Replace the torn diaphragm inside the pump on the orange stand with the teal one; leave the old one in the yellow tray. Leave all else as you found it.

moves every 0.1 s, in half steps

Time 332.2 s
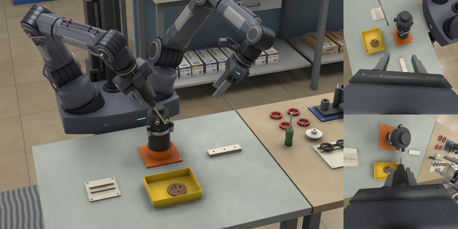C531 R480708632544587521575451546029e394657669 L532713652442581502505501600061e532654721

R505508487517518476500 L436482474500480513500
R505506487515516477500 L417476463495478518500
R505504491512514483500 L405472455494474521500
R502502495508510489500 L399472454495472522500
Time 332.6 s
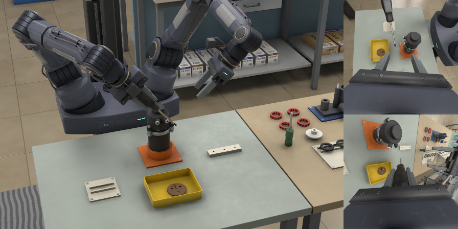C531 R482710629560576524570435530029e388660666 L516709644433573490488502599061e529652723

R499500498504504494500 L402472455496472524500
L401472453496472524500
L414482460495476518500
L423492466495482513500
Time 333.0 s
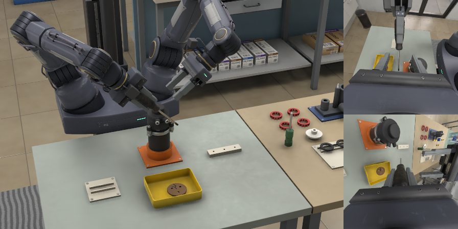C531 R482710628562574525569433528029e387660666 L495704634425561475469501595061e526650724

L438508473498488510500
L449520478498494505500
L454526483
L458526487
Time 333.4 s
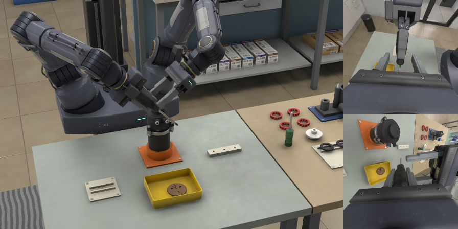C531 R482710628562574524569433528029e387660666 L483708628424558470463500593061e524650721

L471520492
L485510496
L494504501
hold
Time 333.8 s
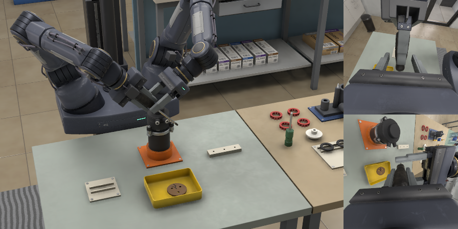C531 R482710628562574524569433528029e387660666 L479711627424557470463500593061e523651719

hold
L501498502500500500460
L501498502500500500460
L501500502500500500460
L499500503
hold
